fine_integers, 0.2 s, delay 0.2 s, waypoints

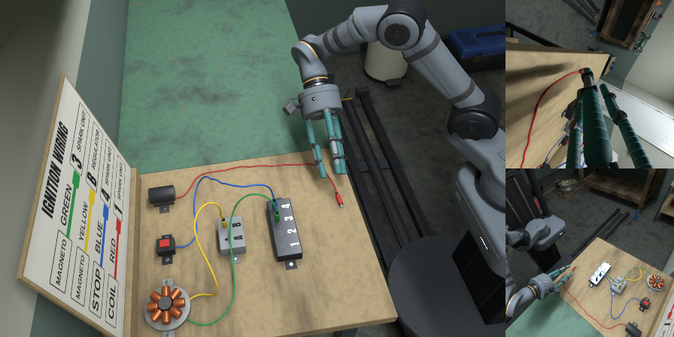R 450 -110 56, -3 86 -52, -89 21 41, 42. Base. Camera 693 509 870, -5 -63 -78, -99 14 -5
44954,-11006,5622,-12534,20222,11705,4209,0,0,0

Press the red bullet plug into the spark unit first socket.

44907,-10980,5142,-12204,20224,11909,4210,-1,55,1
